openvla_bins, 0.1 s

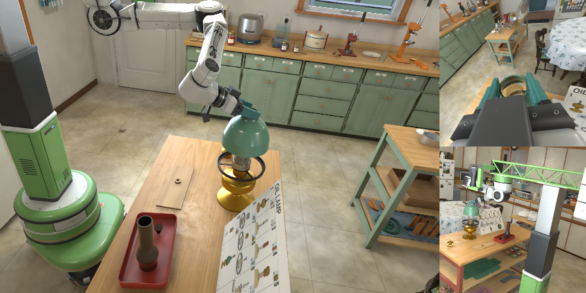R 107 -121 962, 82 25 51, 31 56 -77, 58. Base. Camera 840, 9 -82 -56

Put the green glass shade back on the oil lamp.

127 136 134 128 128 128 129 128 128 128
